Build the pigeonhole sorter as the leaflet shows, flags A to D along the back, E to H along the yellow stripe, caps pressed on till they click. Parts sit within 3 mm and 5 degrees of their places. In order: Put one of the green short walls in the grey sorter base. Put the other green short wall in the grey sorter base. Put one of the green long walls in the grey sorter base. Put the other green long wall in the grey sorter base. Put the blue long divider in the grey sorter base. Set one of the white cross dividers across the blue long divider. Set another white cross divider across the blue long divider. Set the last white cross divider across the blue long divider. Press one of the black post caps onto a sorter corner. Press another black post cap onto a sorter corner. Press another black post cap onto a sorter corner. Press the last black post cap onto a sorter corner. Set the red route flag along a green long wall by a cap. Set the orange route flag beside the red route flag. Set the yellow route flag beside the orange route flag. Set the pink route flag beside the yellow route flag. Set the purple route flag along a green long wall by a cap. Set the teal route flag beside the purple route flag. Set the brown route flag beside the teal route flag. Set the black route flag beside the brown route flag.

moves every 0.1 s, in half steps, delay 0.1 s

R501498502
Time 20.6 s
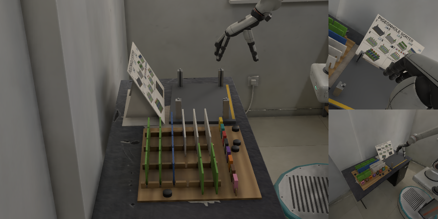C526 R579669730501600500401501514136t521485675i530648677m506649678r482650673l460647646e703555730

R502494490497500497500
R502488475496502493500
R502480453494502487500
R500472433490502480500
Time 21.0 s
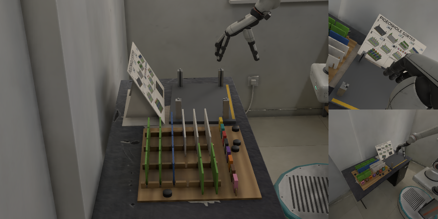C526 R579667726504600498401505515136t521485675i530648677m506649678r482650673l460647646e703555730

R501466419487502477500
R501464411485502474500
R502462408483502472500
R500462406485502471500
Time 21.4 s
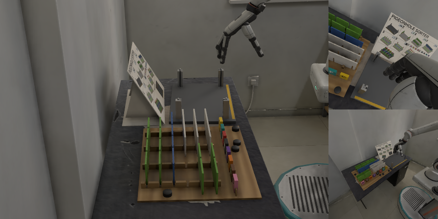C526 R581660708522597489404523516136t521485675i530649677m506649678r482650673l460647646e697555730

R502462408485502471500
R503464407483504472500
R503466412483504472500
R502470424486502475500
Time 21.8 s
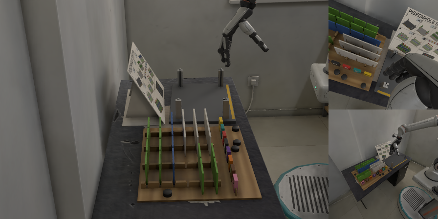C526 R582651687541589479412544515136t521484675i530649677m506649678r482650673l460647646e685556727

R502476442488502481500
R503482460491502487500
R503488479
R502496493496500498500
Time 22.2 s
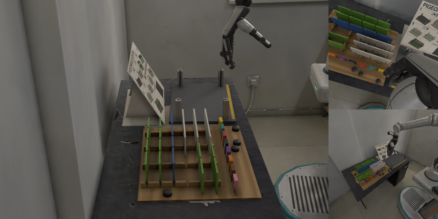C526 R583647675552581473418556513136t521484675i530649677m506649678r482650673l460647646e675558723

hold
hold
hold
hold
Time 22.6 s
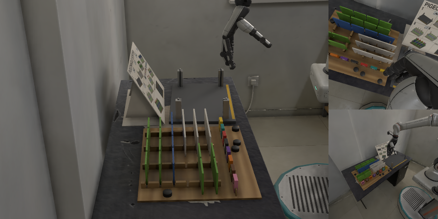C526 R583646675552581472418556512136t521484675i530649677m506649678r482650673l460647646e675558724

hold
R504496505
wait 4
Ri501500500r500497501
Ri502500500m501500500r500465500l501486506
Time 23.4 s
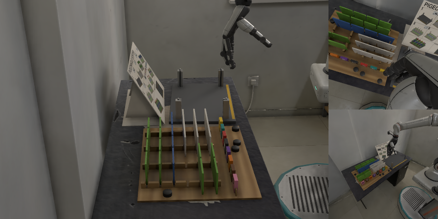C526 R583646675551581472418556512136t521484675i530649677m506649678r482650673l460647646e676558724

Ri503500500m502500500r501423476l505444506
Rm503500500r503420439l510414475
Rr503452432l509432438
Rr502486456l505471442
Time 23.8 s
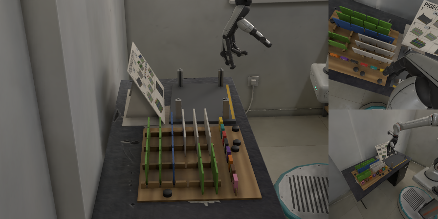C526 R583646675552581472418556512136t521484675i533648677m508649678r485561627l468566635e676558724

Rr501498484l500498467
Rl501501493
Rr500500497l501500497 B500501500
Rr500500497l500500498 B502508500
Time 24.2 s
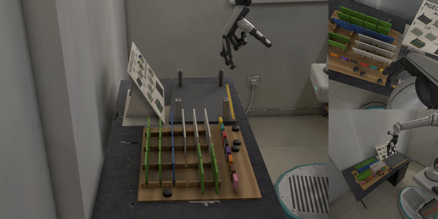C526 R583646675551581472418556512136t521484675i533648677m509649678r486556599l470555588e676558724

Rr500500497l500501497 B506519500
Rr500500498 B510532500
Rr500501498 B512543500
B515552500
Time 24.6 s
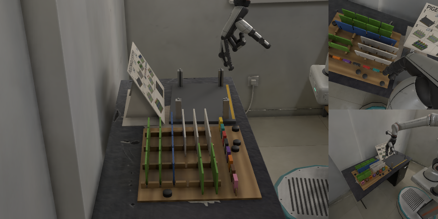C526 R580646668551581472418556512136t521484675i533648677m509649678r486556596l470555585e673558717

B516557500
B517560500
R503498500i501500500 B517559500
B517556500
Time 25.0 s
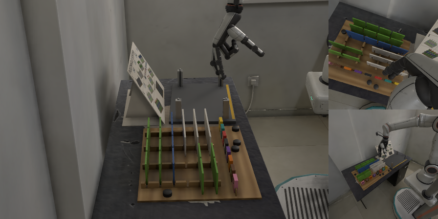C526 R569646645551581472418556512136t521484675i533648677m509649678r486557595l470555585e662558694

B515550500
B512541500
B508530500
B505518500
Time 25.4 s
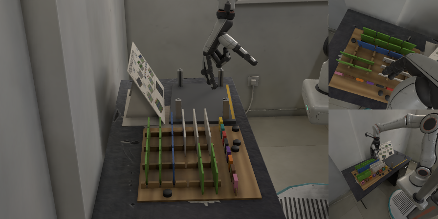C526 R560646624552581472418556512136t521484675i534648677m509649678r486557595l470555585e653558673

hold
hold
hold
hold
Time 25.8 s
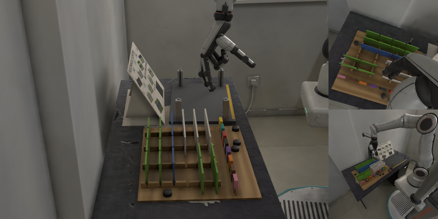C526 R558646621552581472418556512136t521484675i534648677m509649678r486557595l470555585e651558669

hold
hold
hold
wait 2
Re501508502
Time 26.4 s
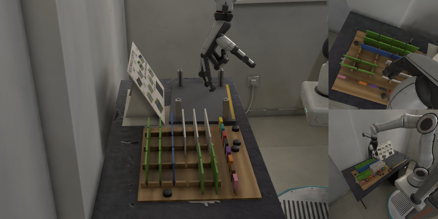C526 R558646620551581472418556512136t521484675i534648677m509649678r486557595l470555585e651558669

hold
Re503518500
R501496502e503522500
Re503528500
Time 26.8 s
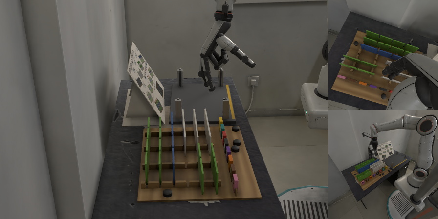C526 R558646620551581472418556513136t521484675i534648677m509649678r486557595l470555585e651562669

Re503528500
Re503530500
Re501534502
Re501538502
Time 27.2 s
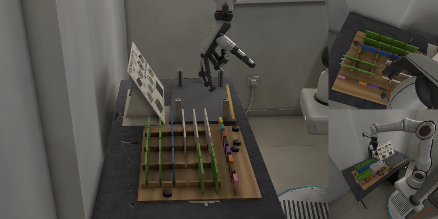C526 R558646620551581472418556513136t521484675i534648677m509649678r486557595l470555585e652566669

R504496502e500540500
Re500540500
Re497542500
Re496542498
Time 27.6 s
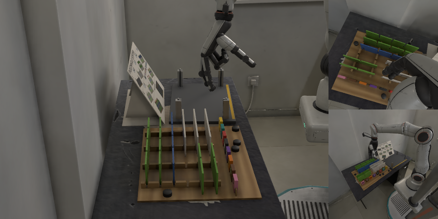C526 R558646620551581472418556513136t521484675i534648677m509649678r486557595l470555585e653575670

Re496542498
Re494542500
Re493544498
Re492544497
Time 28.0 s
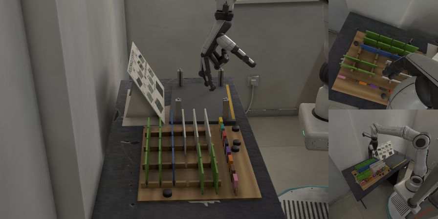C526 R558646620551581472418556513136t521484675i534648677m509649678r486557595l470555585e652586669

R501500502e490544498
Re490544498
Re489546496
Re489546496
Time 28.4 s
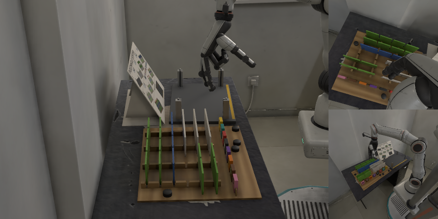C526 R558646620551581472418556513136t521484675i534648677m509649678r486557595l470555585e651593669

Re489544496
Re489540496
Re489534496
Re490526498
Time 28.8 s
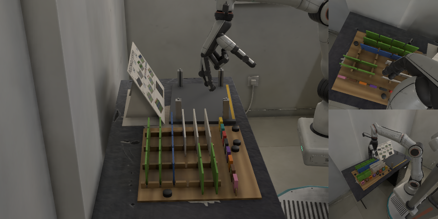C526 R558646620551581472418556513136t521484675i534648677m509649678r486557595l470555585e649604668

R501502502e492522497
Re493516498
R503500503
hold
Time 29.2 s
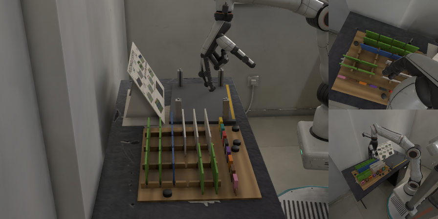C526 R558646620551581472418556512136t521484675i534648677m509649678r486557595l470555585e648607668

hold
hold
R495510488501498504500t500504501i500493501m500496500
R486524475505496512500t500510501i500487501m500490500
R477538459507494517500t500511501i500487500m500488500
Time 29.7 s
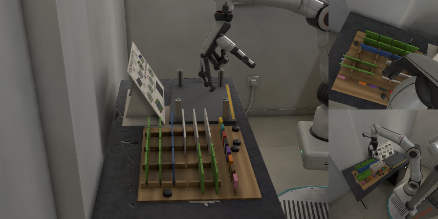C526 R557648618550582473417554512136t521487676i534643678m509646678r486557595l470555585e648608667

R471548449507494523500t500513500i500489500m500488500
R466558440508492527500t500512500i500488500m500488500
R464562435511492530500t500512500i500487500m500488500
R463562434509492532500t500513500i500488500m500488500
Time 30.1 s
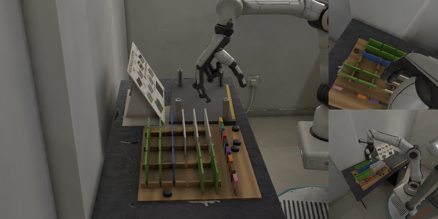C526 R550658609539590481410542510106t522502677i534628678m509632678r486557595l470555585e648608665

R463564434509492532500t500512500i500488500m500488500
R462564435509492532500t500511500i500488500m500488500
R463564434508490533500t500510500i500488500m500488500
R464566435506490532500t500510500i500488500m500488500
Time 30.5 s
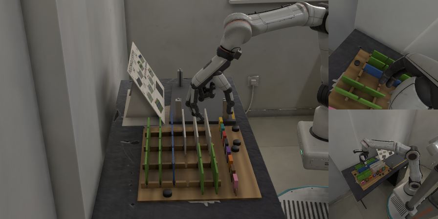C526 R541672595520597491402521506075t522517677i534611678m509616678r486557595l470555585e647609660

R467566438508492530500t500509500i500488500m500488500
R470566444507494526500t500509500i500488500m500488500
R477560456506494522500t500510500i500488500m500488500
R486548472502496514500t500510500i500494500m500488500
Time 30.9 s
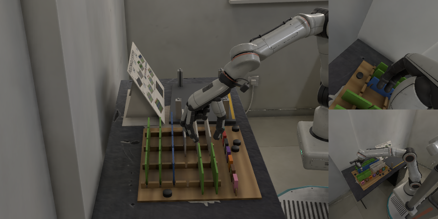C526 R532687582501600499400501500047t522529677i534595678m509600678r486557595l470555585e645611653

R494530487499498508500t500511500i500496500m500495500
R499514498t500506500
Rt500507498i499494498m500495498r500501498l500500498
R501498502t500501500i500499500m500497500r500500499l500500499
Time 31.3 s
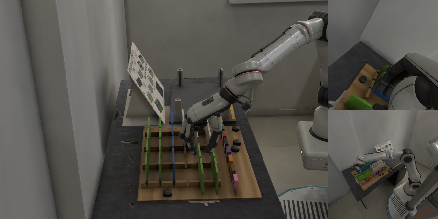C526 R530695578495600500400495498026t522542677i534588678m509590678r486557595l470555585e643613650

Rt500502500i500499500m500499500
Rt501513497i499495499m500496498r500500498l500500498
Rt500501500i500501500m501500500r500501500l500500501
R503506503t500502500i500500499m500499500l500500501
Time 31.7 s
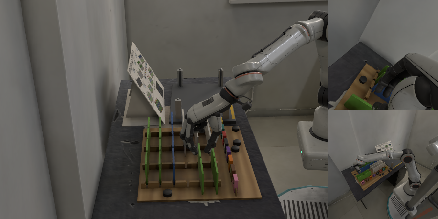C526 R529695578494600500400494498011t522551675i533582677m509585676r486557592l470556583e643613650

R505520506501500502500t499495502i501504501m500502502r500500501
R507534508m500501501
R507542505i500502501
R505548503
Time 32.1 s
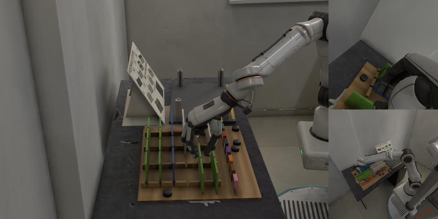C526 R530699579494600501400494498018t522547676i534586678m509587678r486557593l469556584e643613650

R504548502
R503542503t500505500i500495500m500495500
R503530503
R501516502t500505500i500494500m500494500
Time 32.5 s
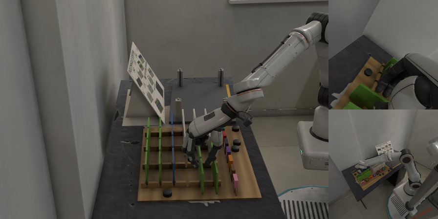C526 R531710579494600501400494498017t521547677i534586678m509586678r486557593l469556584e641614649

R501504502t500505500i500495500m500494500
Rt500504500i500494500m500494500
Rt500505500i500494500m500494500
R501492502t500505498i499498499m500497498
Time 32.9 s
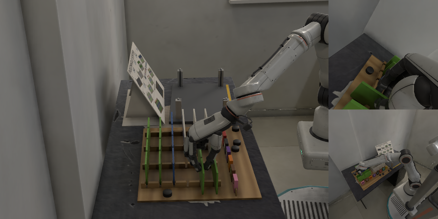C526 R531712579494600501400494498004t522553677i534578678m509578679r486557593l469556584e641614648

R501480502t501516494i498494497m499494496r500500497l501500498
R501466502t502525490i497490495m499489494r500500496l501501496
R501456502t503527489i498488495m499487493r500500496
R501446502501500502500t503526490i498487495r500500496l501501496
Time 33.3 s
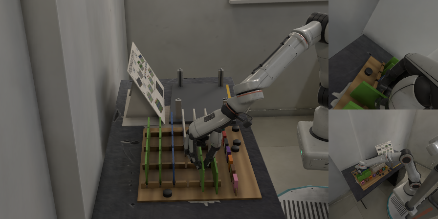C526 R531709579494600501400494498001t521555676i533577678m509577678r486557591l470556582e642613649

R501434502r500500496l501501497
R501428502r500501496l501501497
R501428502r500501496l500501497
R501442502
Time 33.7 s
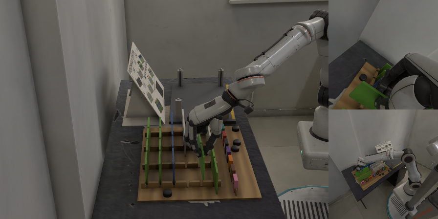C526 R530695579493600501400493498000t522555676i534576678m510577678r486557586l470557578e644612651

R501460502m498486493r499501496l500501497
R503476503
Rr499501497l500501497
hold
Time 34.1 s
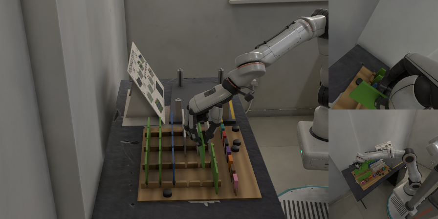C526 R531686579493600501400493498000t522555676i534576678m510577678r486558581l470559574e645611652

Rt503526490r500502499
R501498502
R502496511500504500500
R501494531500512500500
R501492555500520500500
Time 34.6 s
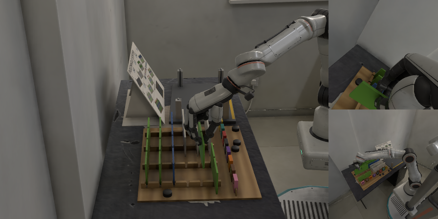C526 R531686580493600501400493499000t522555676i534576678m510577678r486560580l469559572e645611652

R499492578502528499500
R500490594503532497500
R499488602503536497500
R502488605503538497500
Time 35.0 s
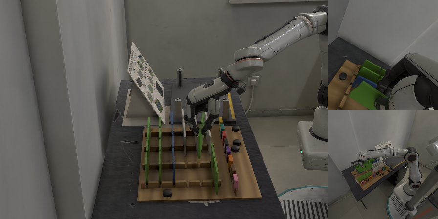C526 R530685596494600503402494519000t522555676i534576678m510577678r486560580l469559572e648609656

R502490608505538496500
R500490606505538496500
R497490606505538496500
R499490605505538496500
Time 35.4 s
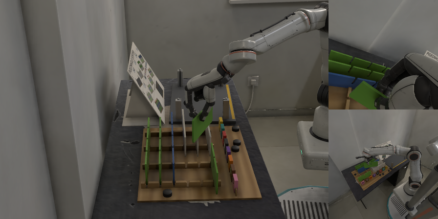C526 R530683618497600504411495545000t522555676i534576678m510577678r486560580l469559572e650608661

R499488608506540498500
R500488609506540498500
R500490609505538496500
R499490608505538496500
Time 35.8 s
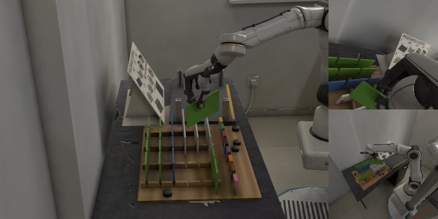C526 R530681641500600506428496569000t522555676i534576678m510577678r486560580l469559572e649608664

R499490608505538496500
R499490608505538496500
R499490608505538496500
R500488609505540496500
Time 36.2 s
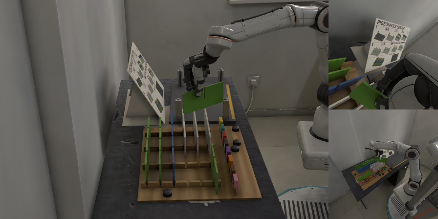C526 R529679664505600507450497586000t522555676i534576678m510577678r486560580l469559572e645608667

R500490609505538496500
R500490609506538498500
R499492608506538498500
R500496603505536496500
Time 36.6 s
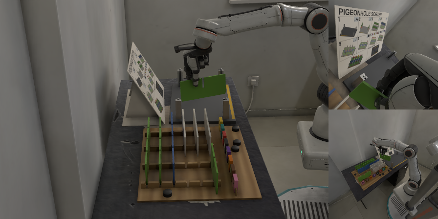C526 R529677687508599506476496597000t522555676i534576678m510577678r486560580l469559572e638611670

R501502592505532496500
R500510572503526497500t504526490r499501499
R500520545503516497500
R501518523503508497500
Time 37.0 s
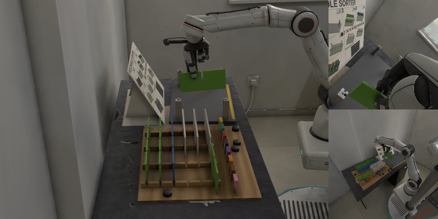C526 R529678707512599505502495600000t522555676i534576678m510577678r486561579l469559572e628615675

R501508507
hold
hold
hold
